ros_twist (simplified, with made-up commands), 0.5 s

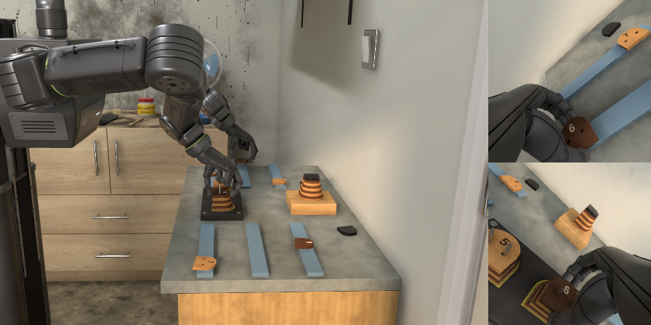R 438 -50 55, 1 -1 -100, 100 0 1, 40, tips 13 11 105, 20 63 105, 5 63 105, -8 36 47, -18 35 42. L 502 319 35, 0 -1 -100, -100 -8 0, 37, tips 12 -13 105, 20 -62 105, 5 -62 105, -8 -34 50, -18 -33 45. Base. Camera 439 -1103 423, 5 96 -27, 100 -4 2

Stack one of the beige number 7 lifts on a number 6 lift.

right_twist: {linear: {x: -0.002, y: -0.106, z: 0.058}, angular: {x: 0.00, y: 0.00, z: 0.00}}
right_gripper: {position: 0.059}
right_thumb: {thumb_x: 0.000, thumb_y: -0.016, thumb_z: 0.000}
right_index: {index_x: 0.000, index_y: 0.020, index_z: 0.000}
right_middle: {middle_x: 0.000, middle_y: 0.021, middle_z: 0.000}
right_ring: {ring_x: 0.000, ring_y: -0.004, ring_z: 0.010}
right_little: {little_x: -0.001, little_y: -0.003, little_z: 0.005}
left_twist: {linear: {x: -0.043, y: -0.176, z: 0.059}, angular: {x: 0.00, y: 0.00, z: -0.05}}
left_gripper: {position: 0.022}
left_thumb: {thumb_x: 0.000, thumb_y: -0.005, thumb_z: -0.002}
left_index: {index_x: -0.001, index_y: 0.003, index_z: 0.000}
left_middle: {middle_x: 0.000, middle_y: 0.000, middle_z: 0.000}
left_ring: {ring_x: 0.000, ring_y: -0.002, ring_z: -0.002}
left_little: {little_x: 0.000, little_y: -0.002, little_z: -0.002}
cmd_vel: {linear: {x: 0.000, y: 0.000}, angular: {z: 0.000}}
